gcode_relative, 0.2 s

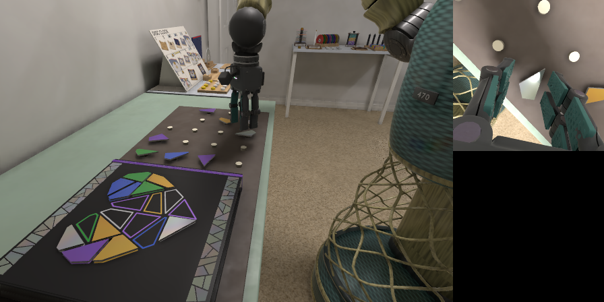R 599 -145 849, 0 1 -100, 28 -96 -1, 47. Camera 743 477 1110, -13 -86 -50, -99 15 0

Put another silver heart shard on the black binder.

G91 G1 X-6.1 Y-6.2 Z-2.1
